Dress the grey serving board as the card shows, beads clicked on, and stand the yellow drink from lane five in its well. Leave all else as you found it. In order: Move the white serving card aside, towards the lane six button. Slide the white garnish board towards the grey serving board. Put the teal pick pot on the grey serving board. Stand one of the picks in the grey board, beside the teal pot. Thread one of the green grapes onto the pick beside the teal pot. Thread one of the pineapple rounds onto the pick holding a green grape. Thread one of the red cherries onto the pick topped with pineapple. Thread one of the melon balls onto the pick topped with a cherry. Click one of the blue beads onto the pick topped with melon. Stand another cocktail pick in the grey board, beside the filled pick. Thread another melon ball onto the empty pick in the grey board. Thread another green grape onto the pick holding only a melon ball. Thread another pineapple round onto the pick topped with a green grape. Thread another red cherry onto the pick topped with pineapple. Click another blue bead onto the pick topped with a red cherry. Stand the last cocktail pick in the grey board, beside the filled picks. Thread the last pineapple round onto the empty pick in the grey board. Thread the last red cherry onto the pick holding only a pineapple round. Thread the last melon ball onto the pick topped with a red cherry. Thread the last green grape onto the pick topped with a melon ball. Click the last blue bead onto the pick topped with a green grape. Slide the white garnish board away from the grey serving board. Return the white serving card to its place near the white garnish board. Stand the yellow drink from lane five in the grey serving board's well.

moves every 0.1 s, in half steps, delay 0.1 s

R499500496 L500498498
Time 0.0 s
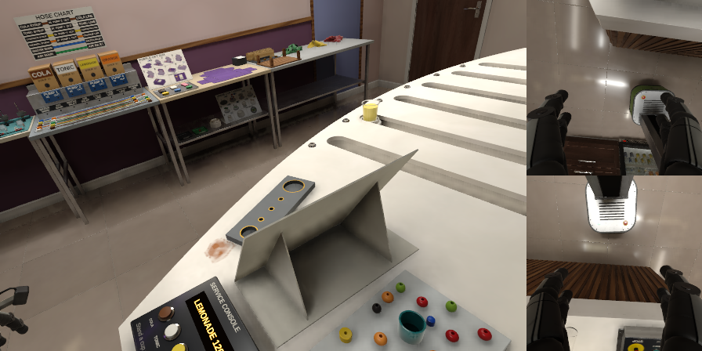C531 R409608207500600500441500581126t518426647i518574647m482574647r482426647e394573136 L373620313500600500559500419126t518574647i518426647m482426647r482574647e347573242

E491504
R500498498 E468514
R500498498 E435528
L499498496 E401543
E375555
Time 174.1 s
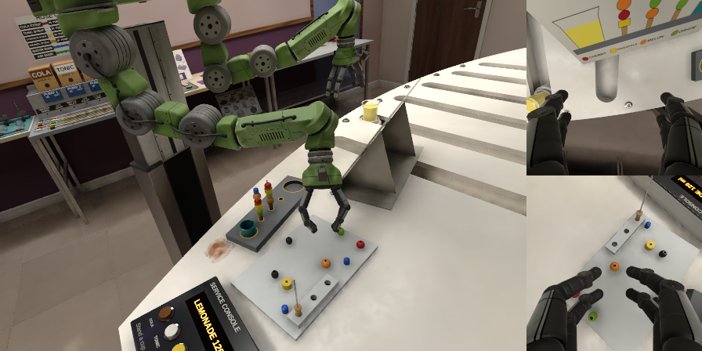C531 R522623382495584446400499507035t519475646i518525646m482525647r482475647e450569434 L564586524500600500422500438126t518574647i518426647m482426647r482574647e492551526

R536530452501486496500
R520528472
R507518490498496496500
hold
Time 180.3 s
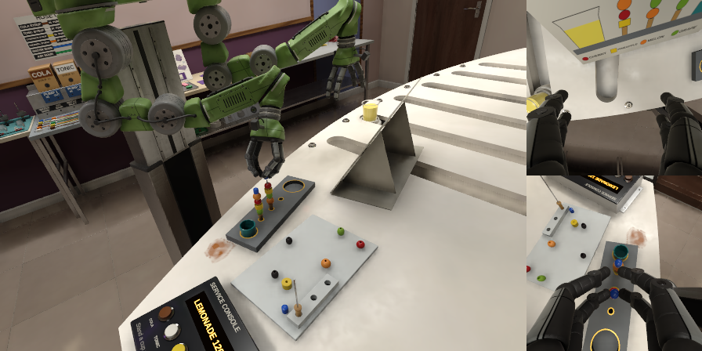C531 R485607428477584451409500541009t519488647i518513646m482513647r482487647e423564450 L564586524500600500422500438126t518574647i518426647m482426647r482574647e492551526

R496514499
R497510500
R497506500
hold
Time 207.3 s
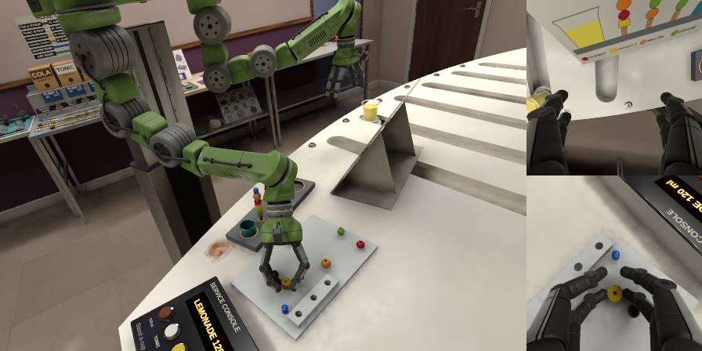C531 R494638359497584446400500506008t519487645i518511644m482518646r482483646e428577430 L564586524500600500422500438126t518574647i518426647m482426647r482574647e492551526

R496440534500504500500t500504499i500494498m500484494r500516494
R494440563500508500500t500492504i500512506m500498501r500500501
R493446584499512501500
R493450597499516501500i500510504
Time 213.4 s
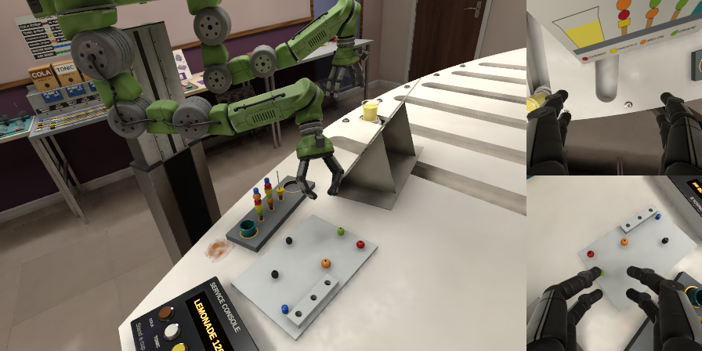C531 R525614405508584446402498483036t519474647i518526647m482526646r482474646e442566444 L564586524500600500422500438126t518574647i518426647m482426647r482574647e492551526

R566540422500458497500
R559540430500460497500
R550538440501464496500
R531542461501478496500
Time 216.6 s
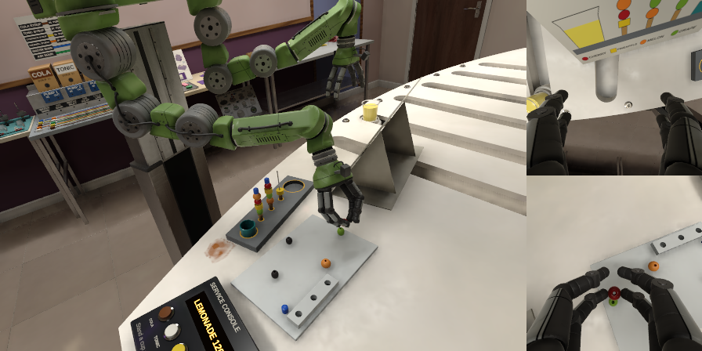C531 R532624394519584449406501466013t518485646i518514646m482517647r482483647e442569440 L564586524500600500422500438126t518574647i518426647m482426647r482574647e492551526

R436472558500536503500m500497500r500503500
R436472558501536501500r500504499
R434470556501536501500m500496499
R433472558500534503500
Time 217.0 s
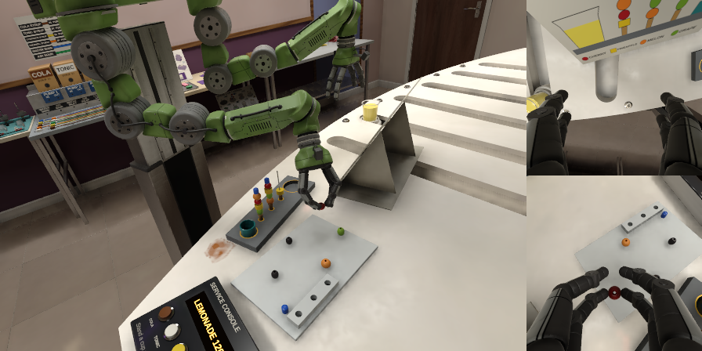C531 R519618406507584446401501490014t518485646i518515646m482517648r482484648e436569445 L564586524500600500422500438126t518574647i518426647m482426647r482574647e492551526

R434472559500534503500
R436472558500536503500m500496498r500504498
R434470556500536503500m500495498
R434472556500534503500r500505498
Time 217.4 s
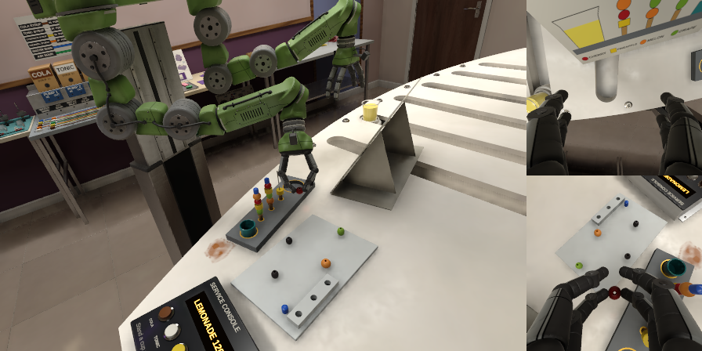C531 R505612418494584446401501513014t518485646i518515646m482517647r482484647e432565449 L564586524500600500422500438126t518574647i518426647m482426647r482574647e492551526

R436472555500534503500
R441474552501534501500m500495498
R451478542501528501500
R462486530500520503500m500494498
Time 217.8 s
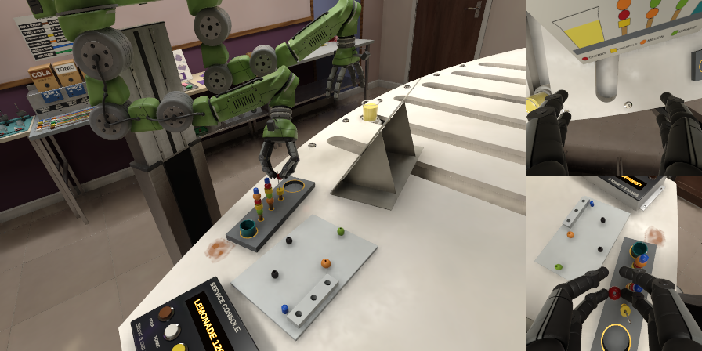C531 R494607428483584449405501533014t518485646i518515646m482516647r482484647e428561451 L564586524500600500422500438126t518574647i518426647m482426647r482574647e492551526

R479492516r500506498
hold
R497500500
Rm500494498
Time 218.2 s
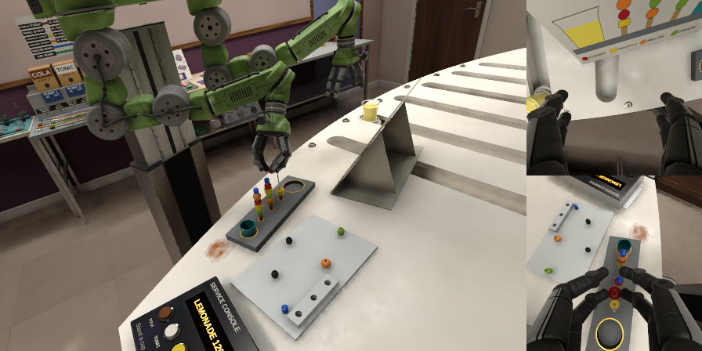C531 R490605432478584450409500541014t518485646i518515646m482516647r482484647e427557452 L564586524500600500422500438126t518574647i518426647m482426647r482574647e492551526

Rr500507498
R497498503m500493498
R503500514
R511502529
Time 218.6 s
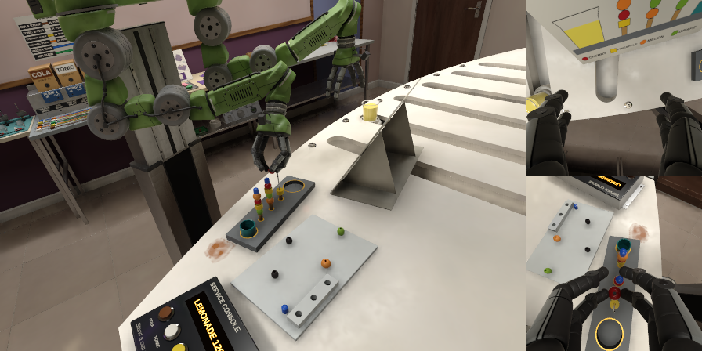C531 R490605433478584450409500541014t518485646i518515646m482516647r482484647e428557452 L564586524500600500422500438126t518574647i518426647m482426647r482574647e492551526

R514504535
R514504529m500493498r500507497
R506506517r500508497
R499508507
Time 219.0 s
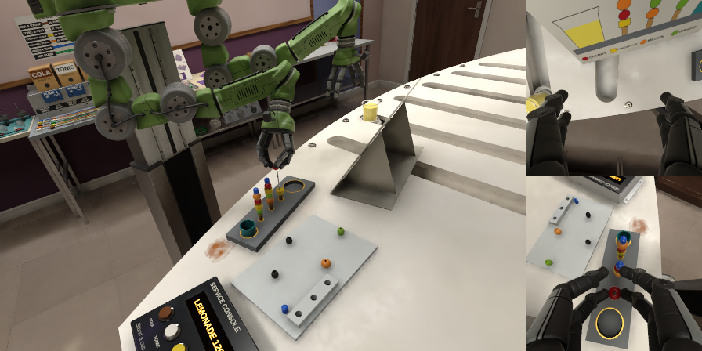C531 R493607439477584450409500541014t518485646i518515646m482516647r482484647e432557454 L564586524500600500422500438126t518574647i518426647m482426647r482574647e492551526

R496514502m500492497
R496522499
R497534497
R499544499
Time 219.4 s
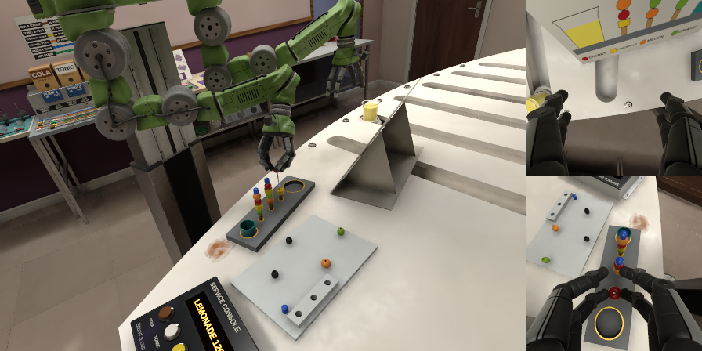C531 R493611439478584450409500541014t518485646i518515646m482516647r482484647e432561454 L564586524500600500422500438126t518574647i518426647m482426647r482574647e492551526

R497556500m500492497e500526500
R497560500r500508497
R497552500
R497536500m500491497
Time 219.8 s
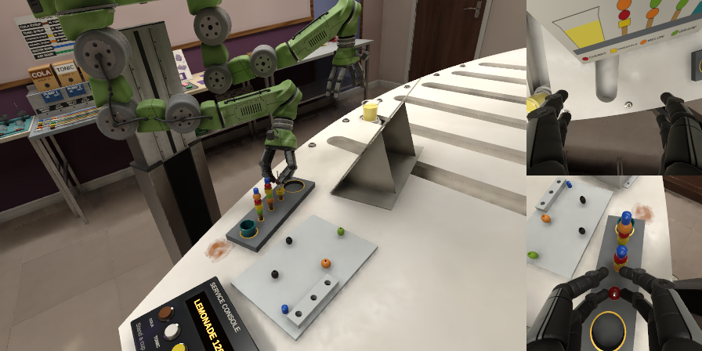C531 R493623439477584450409499541014t518485646i518515646m482516647r482484647e432567454 L564586524500600500422500438126t518574647i518426647m482426647r482574647e492551526

R496518499500500497500r500509497
hold
hold
hold
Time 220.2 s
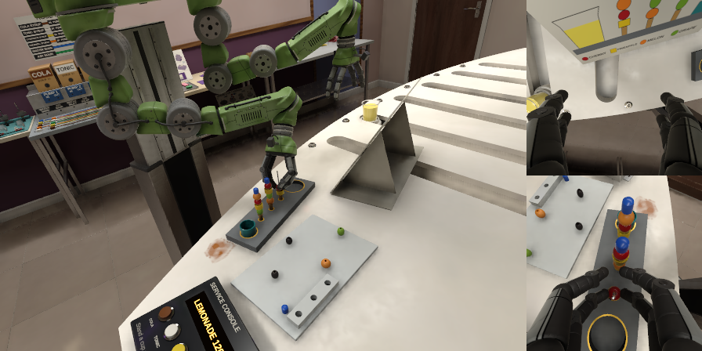C531 R493625439478584450409500541014t518485646i518515646m482516647r482484647e432568454 L564586524500600500422500438126t518574647i518426647m482426647r482574647e492551526

R497498500t500494501i500506501m500498498r500502498
R497496500t500490500i500510500m500503498r500497498
R497494500t500491500m500505498r500495498
R497494500m500506499r500494499
R497488500m500506501r500494501
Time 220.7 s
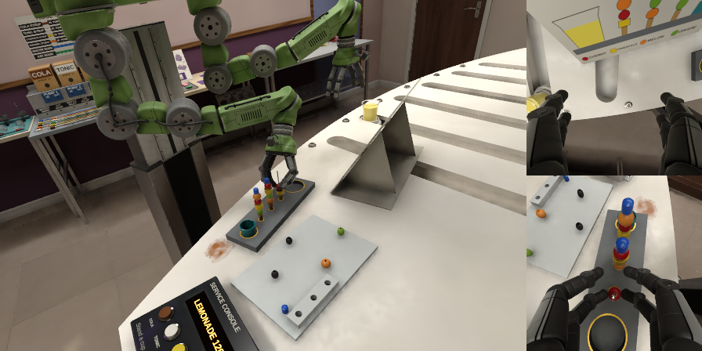C531 R493625439478584450409500541030t518477647i518523647m482518645r482482645e431568454 L564586524500600500422500438126t518574647i518426647m482426647r482574647e492551526

R497480500m500505501r500495501
R497456500m500503501r500497501
R498434496m500502501r500498501
R502422483
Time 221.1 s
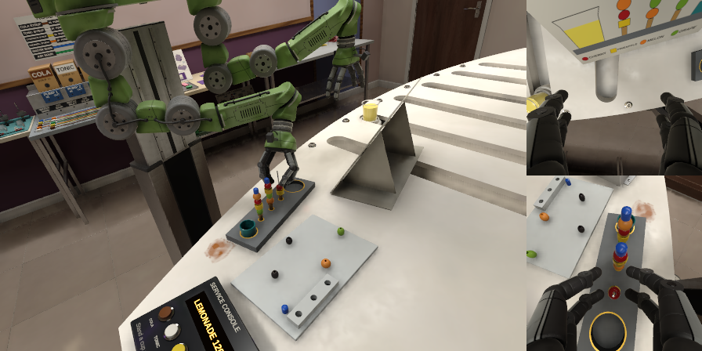C531 R493618439478584450409501541034t518475646i518525646m482524646r482476646e431563454 L564586524500600500422500438126t518574647i518426647m482426647r482574647e492551526

R507430466500496500500
R519466438500492500500
R528506411499490501500
R533530397499490501500
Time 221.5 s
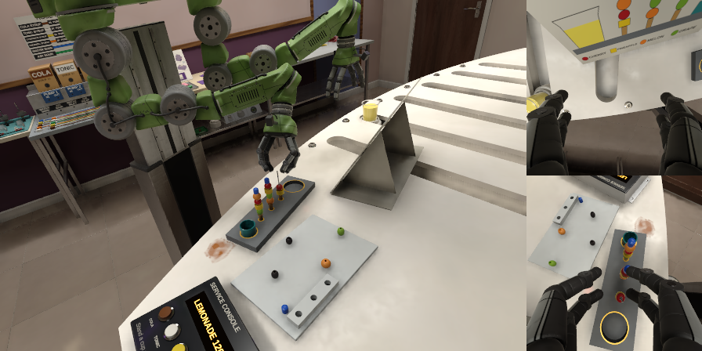C531 R496608433480584450408501538034t518475646i518525646m482525647r482475647e432558452 L564586524500600500422500438126t518574647i518426647m482426647r482574647e492551526

R534534395500488500500
R535534397500486497500
R535532397500486497500
R533532397499486499500
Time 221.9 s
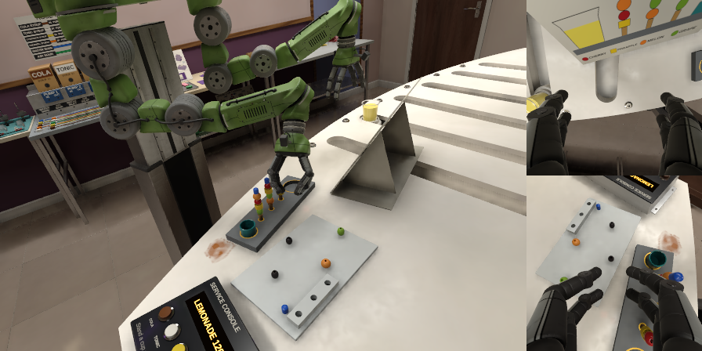C531 R504615409483584448405499530034t518475646i518525646m482525647r482475647e438565444 L564586524500600500422500438126t518574647i518426647m482426647r482574647e492551526

R533532397499486499500
R534534395500486497500
R534532395498488496500e531498458
R531532401498488496500
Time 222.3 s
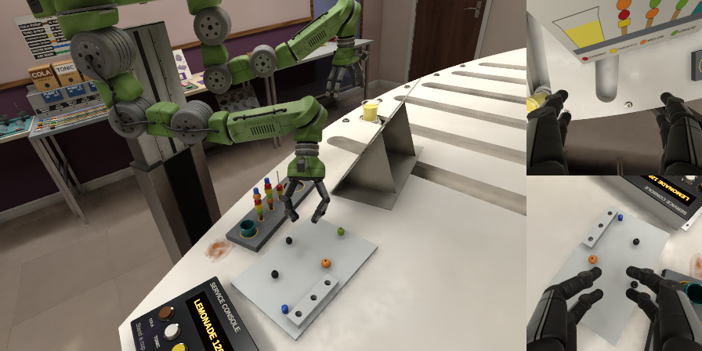C531 R512622387487584447402499522034t518475646i518525646m482525647r482475647e445567436 L564586524500600500422500438126t518574647i518426647m482426647r482574647e492551526

R529532412500488497500
R520532437500490497500
R510530463
R502520486
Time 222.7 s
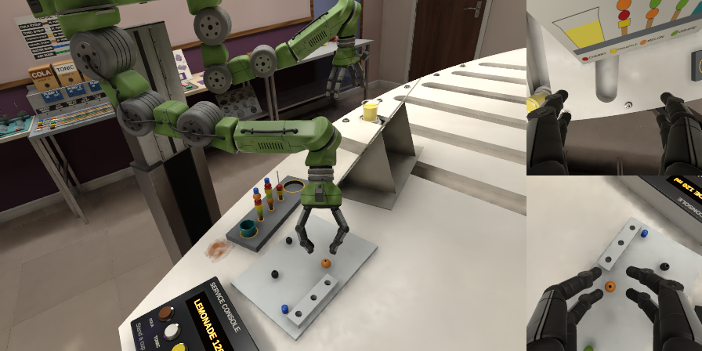C531 R517629371491584446401499515034t518475646i518525646m482525647r482475647e450566429 L564586524500600500422500438126t518574647i518426647m482426647r482574647e492551526

R498508496500498497500
hold
hold
R499514501
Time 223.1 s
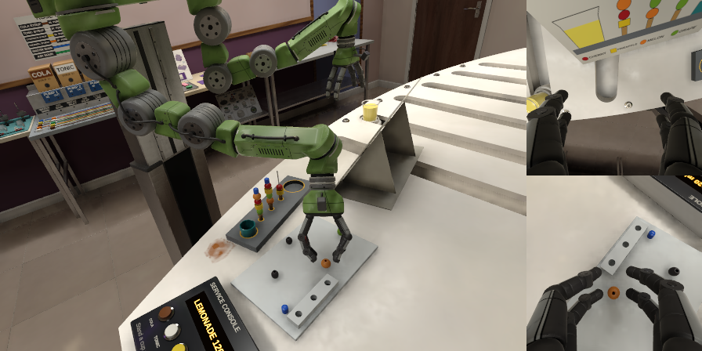C531 R518631370492584446401500515034t518475646i518525646m482525647r482475647e450567429 L564586524500600500422500438126t518574647i518426647m482426647r482574647e492551526

R500530500t500504499i500494499m500494499r500506499
R497534500t500501500i500499500m500498500r500502500
R497526500t500504499i500494498m500494498r500506498
R496514502t500499501i500501501m500501501r500499501
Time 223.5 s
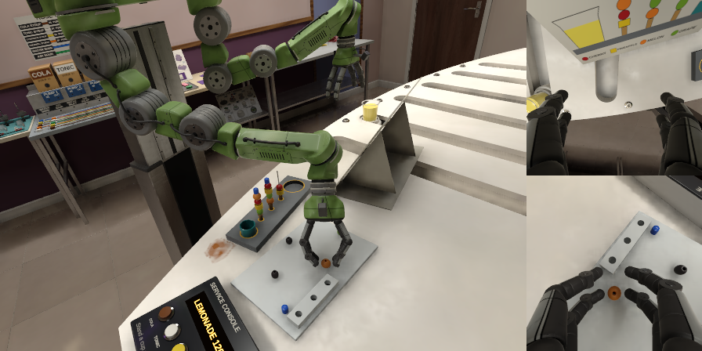C531 R518635370492584446401500515029t518477646i518522646m482522646r482478646e451568428 L564586524500600500422500438126t518574647i518426647m482426647r482574647e492551526

hold
Ri500503501m500503501r500497501
hold
R499500499t500503500i500497500m500497500r500504500
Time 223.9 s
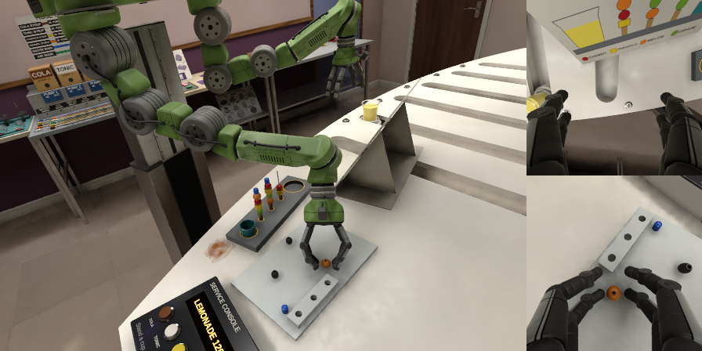C531 R518637371492584446401500514031t518476647i518523647m482523647r482477647e451568429 L564586524500600500422500438126t518574647i518426647m482426647r482574647e492551526

R499502499t500506500i500495500m500495500r500505500
R497504497m500495500r500505500
Rt500502500i500498500m500498500r500502500
Rt500504498i500494498m500494498r500507498
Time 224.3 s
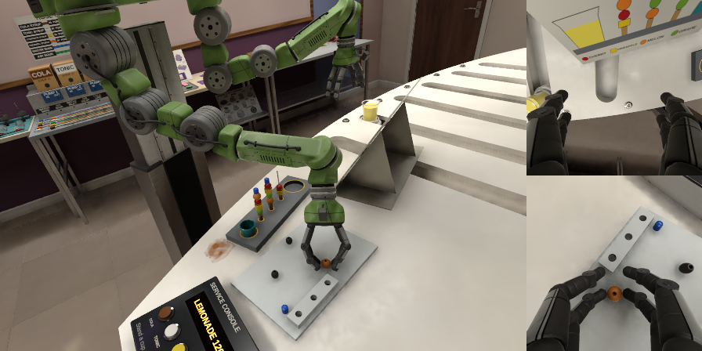C531 R518638370492584446401500514023t518481647i518519647m482519647r482481647e451568428 L564586524500600500422500438126t518574647i518426647m482426647r482574647e492551526

Rt500508497i500488496m500488496r500513496
R496496502t500512495i500483493m500481492r500519492
R496474502m500482493
R495450509t500504498i500494497m500484493r500516493
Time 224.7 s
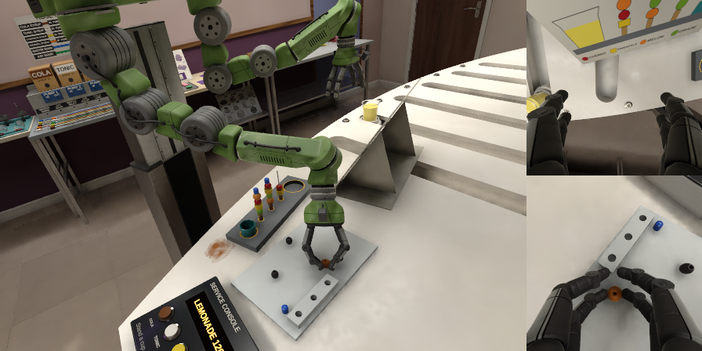C531 R518638370492584446401500514000t518491643i518506642m482518646r482483646e451568429 L564586524500600500422500438126t518574647i518426647m482426647r482574647e492551526

R483436533500504500500t500492504i500511506m500498501r500501501
R467436562500508500500
R457440585500512500500
R453444595499514501500i500504501
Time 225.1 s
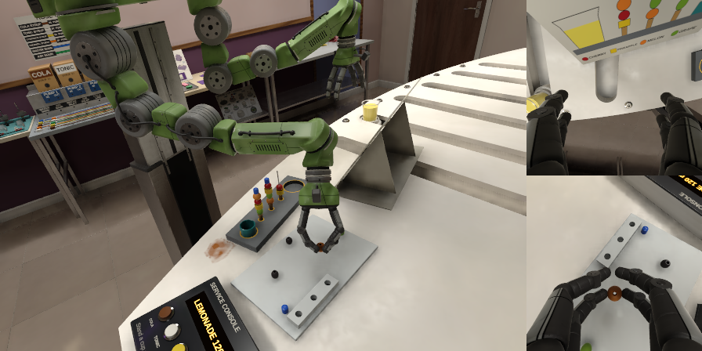C531 R514625379491584446402501517013t518485646i518514646m482518647r482482648e443568435 L564586524500600500422500438126t518574647i518426647m482426647r482574647e492551526

R453448598500514503500m500496499r500503499
R454450597500514503500r500504499
R454450597501514501500m500496499
R453452595501514501500m500495498r500505498
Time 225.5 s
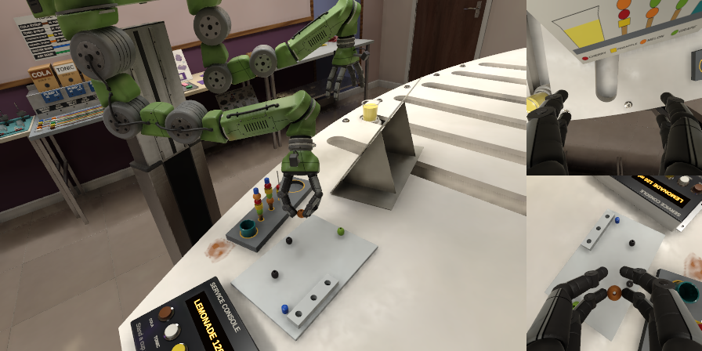C531 R505614399487584447403501526016t518484647i518516647m482518648r482482648e435565443 L564586524500600500422500438126t518574647i518426647m482426647r482574647e492551526

R453458595500514503500
R453466595500514503500r500505498
R456478592500514503500m500495498
R458488584502514504500m500494498r500506498
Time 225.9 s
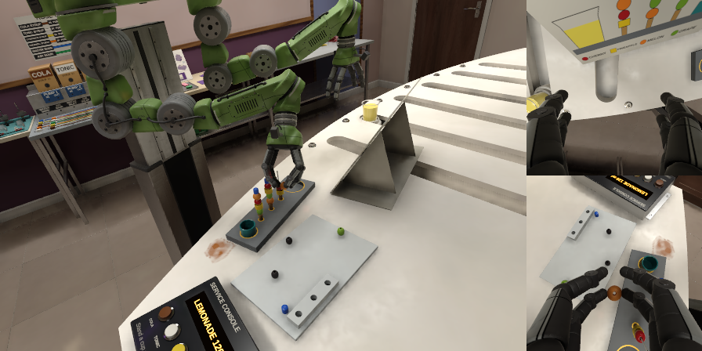C531 R496606419483584448406502534016t518484647i518516647m482518647r482482647e429560449 L564586524500600500422500438126t518574647i518426647m482426647r482574647e492551526

R466496566502512504500
R475500548501508501500
R484502526r500507497
Rm500493498
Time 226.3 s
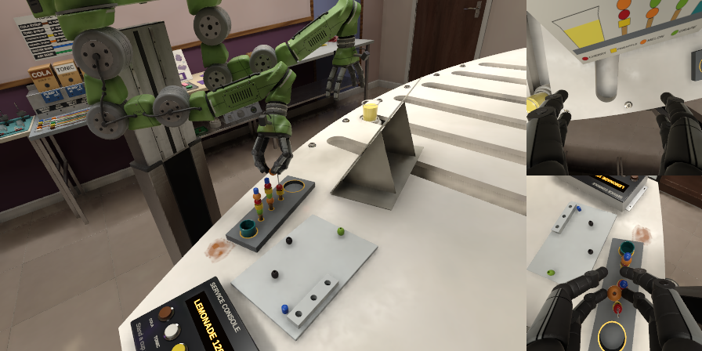C531 R490605432479584450408501540016t518484647i518516647m482518647r482482647e427558451 L564586524500600500422500438126t518574647i518426647m482426647r482574647e492551526

Rr500507497
hold
R500498503r500508498
R505500515500502500500m500492497
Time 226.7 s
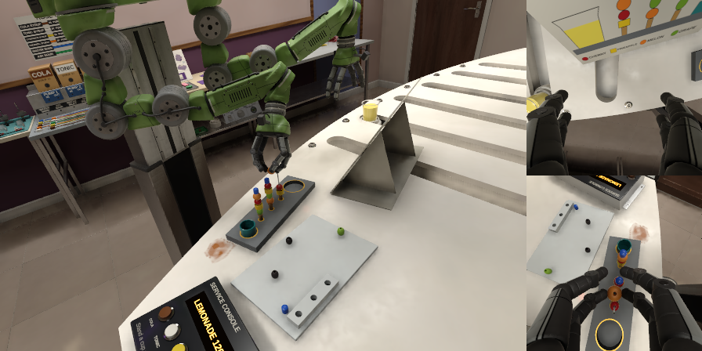C531 R490605432478584450409500540016t518484647i518516647m482518647r482482646e427557452 L564586524500600500422500438126t518574647i518426647m482426647r482574647e492551526

R511502529
R513504533
R513504531m500492497r500509497
R506506520
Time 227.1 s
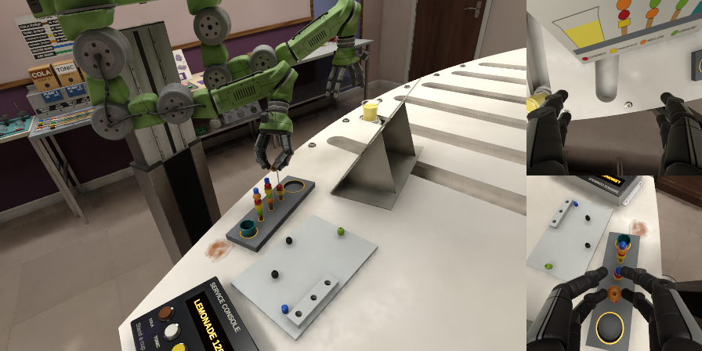C531 R492606437477584450409500541016t518484647i518516647m482517647r482482647e431557454 L564586524500600500422500438126t518574647i518426647m482426647r482574647e492551526

R502506507m500492497r500510497
R497512500m500491497
R496522499
R496540499r500510497
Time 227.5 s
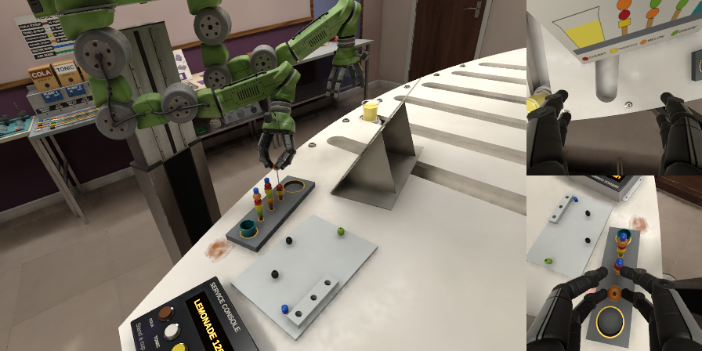C531 R493608439478584450409500541016t518484647i518516647m482517647r482482647e432558454 L564586524500600500422500438126t518574647i518426647m482426647r482574647e492551526

R499554499e503530500
R497556500r500511496
R497546500
R497526500m500490497
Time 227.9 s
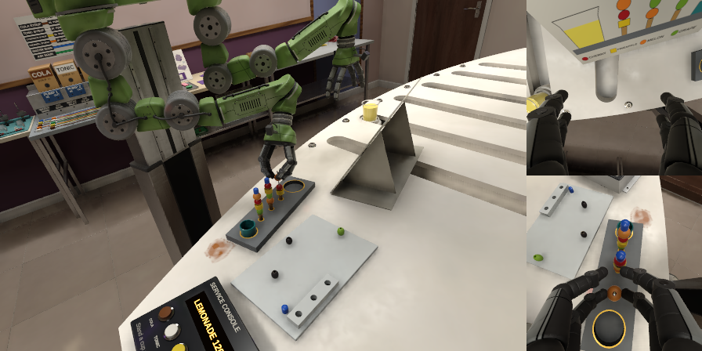C531 R493619439477584450409500541016t518484647i518516647m482517647r482482647e432565454 L564586524500600500422500438126t518574647i518426647m482426647r482574647e492551526

Rr500511496
Rr500512496
hold
Rt500498500i500502500m500491497r500510496
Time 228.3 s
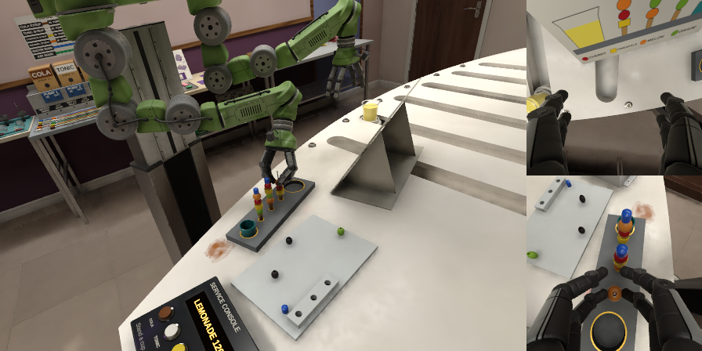C531 R493621439478584450409500541016t518484647i518516647m482517647r482483647e432566454 L564586524500600500422500438126t518574647i518426647m482426647r482574647e492551526

Rt500492500i500508500m500497498r500504497
R497496500t500490500i500510500m500501498r500499497
Rm500502498r500498498
R496494499m500503499r500497499
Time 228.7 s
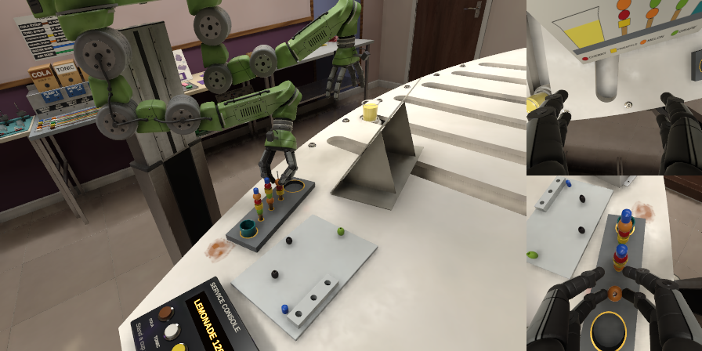C531 R493621439478584450409500541032t518476647i518523647m482519646r482482645e432566454 L564586524500600500422500438126t518574647i518426647m482426647r482574647e492551526

R496490499m500504499r500496500
R496482499m500505501r500494501
R497462500m500505501r500495502
R499440499r500496502
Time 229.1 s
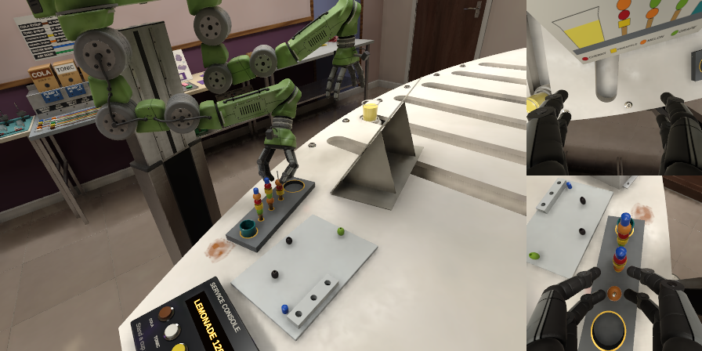C531 R493618439478584450409500541037t518474647i518526647m482523645r482477645e431563454 L564586524500600500422500438126t518574647i518426647m482426647r482574647e492551526

R513434482500494500500m500502501
R531442461500486500500
R550466440500480500500
R562492427500474500500
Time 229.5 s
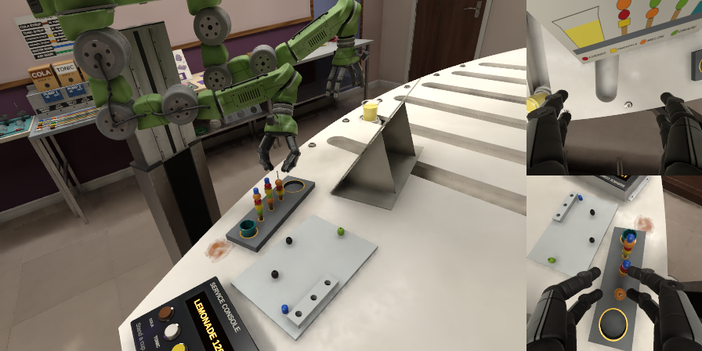C531 R497607436480584449407500537037t518474647i518526647m482526646r482474647e433558453 L564586524500600500422500438126t518574647i518426647m482426647r482574647e492551526

R566518422500472500500
R566534422499472499500e534522477 Le503498500
R563544425499472499500
R564546428500472497500
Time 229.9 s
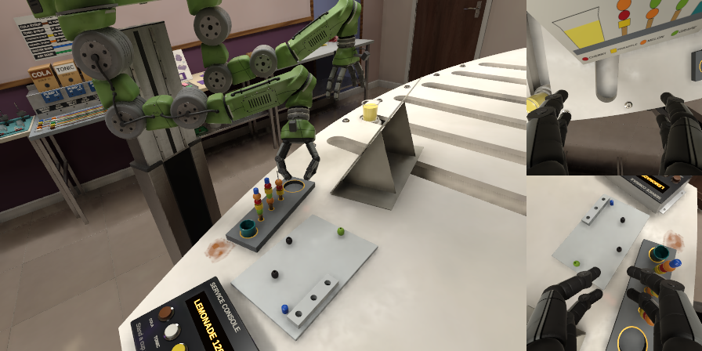C531 R512610418489584446402499517037t518474647i518526647m482526647r482474647e442561448 L564586524500600500422500438126t518574647i518426647m482426647r482574647e492551526

R564548428500472497500
R564548428501472496500
R558550431501472496500
R551552438501474496500
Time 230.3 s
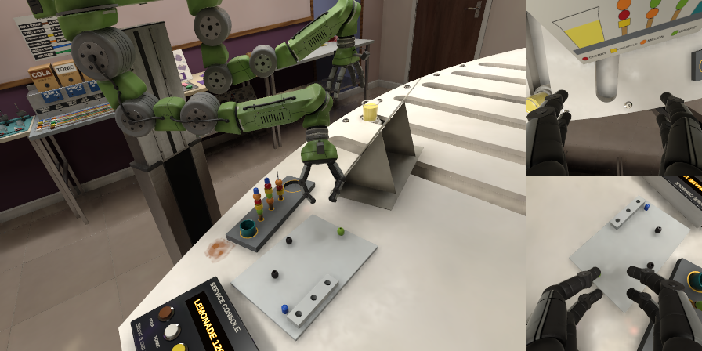C531 R526620403499584446400498499037t518474647i518526647m482526647r482474647e450564442 L564586524500600500422500438126t518574647i518426647m482426647r482574647e492551526

R535550459498482496500
R518542478
R504528493500496497500
hold
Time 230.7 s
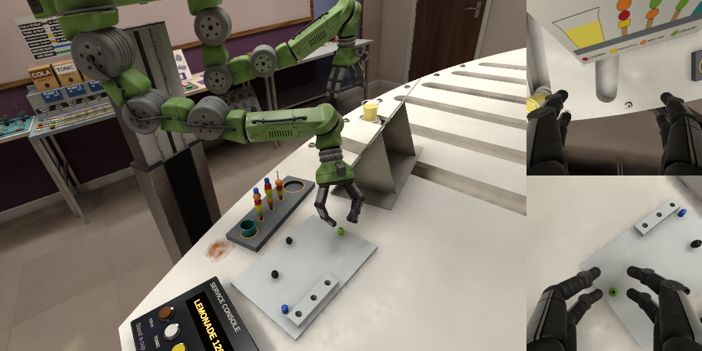C531 R533629396505584445401499489037t518474647i518526647m482526647r482474647e453566440 L564586524500600500422500438126t518574647i518426647m482426647r482574647e492551526

hold
hold
R497516500t500502500i500498500m500498500r500502500
R497530503t500501500
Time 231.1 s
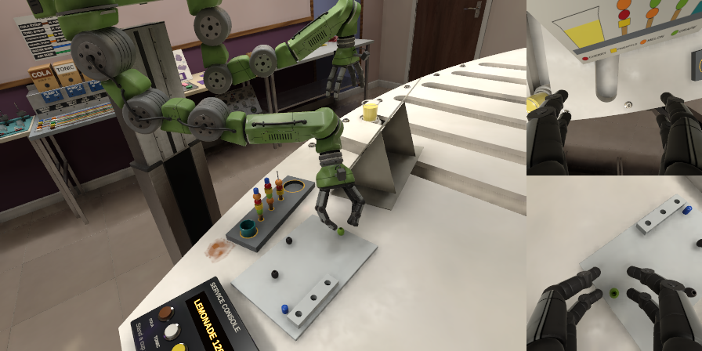C531 R533631395506584446401500488037t518474647i518526647m482526647r482474647e453567439 L564586524500600500422500438126t518574647i518426647m482426647r482574647e492551526

R497534503t500505499i500493498m500493498r500507498
R499526501t500502500i500498500m500498500r500502500
R496514502t500503499i500496499m500496499r500504499
Rt500507498i500491498m500491498r500509498
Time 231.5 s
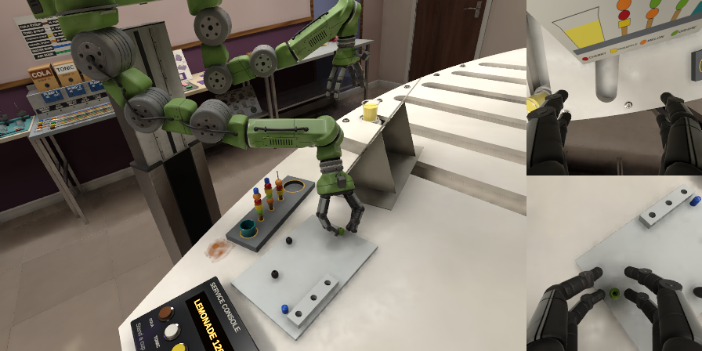C531 R533637396506584446401499488029t518477646i518522646m482522646r482478646e454568440 L564586524500600500422500438126t518574647i518426647m482426647r482574647e492551526

Rt500501500i500499500m500499500r500501500
R496498499t500505499i500493498m500493498r500507498
Rt500497502i500505502m500505502r500495502
Rt500498501
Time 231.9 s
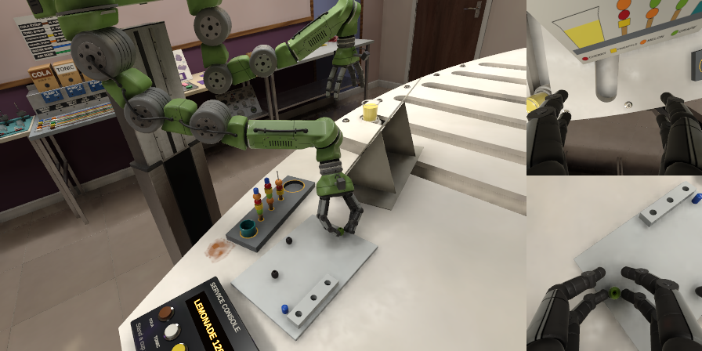C531 R533637396506584446401500488019t518481645i518517645m482517645r482484645e454568440 L564586524500600500422500438126t518574647i518426647m482426647r482574647e492551526

Ri500505502
R497500500t500504500i500496500m500496500r500504500
R496502499i500495500m500495500r500505500
R496502499t500505500i500495500m500495500r500505500
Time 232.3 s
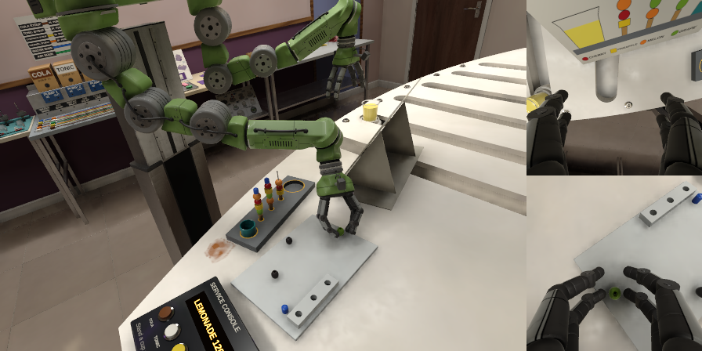C531 R533638396506584446401500488022t518481646i518519646m482519646r482481647e454568439 L564586524500600500422500438126t518574647i518426647m482426647r482574647e492551526

Rt500501500i500499500m500499500r500501500
Rt500503499i500495498m500494498r500506498
Rt500507497i500489495m500488495r500512495
R496486499t500511495i500483493m500482492r500518492
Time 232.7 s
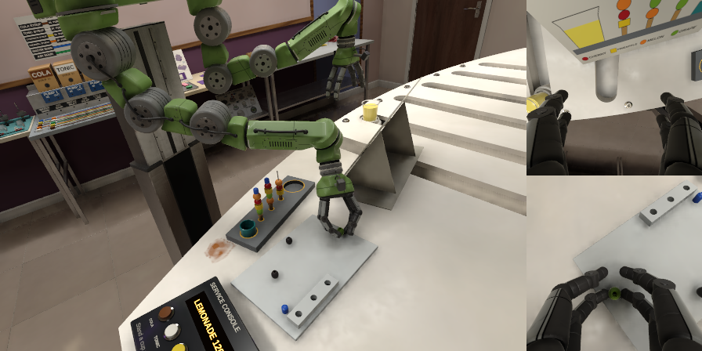C531 R533638396506584446401500488010t518486645i518512645m482516646r482485646e454569439 L564586524500600500422500438126t518574647i518426647m482426647r482574647e492551526

R494462500i500487495m500483493r500517493
R484446512501504499500t500505498i500493497
R464442530501512499500t500501500i500499500m500488496r500512496
R444448543500520500500t500494503i500509504m500498500r500502500
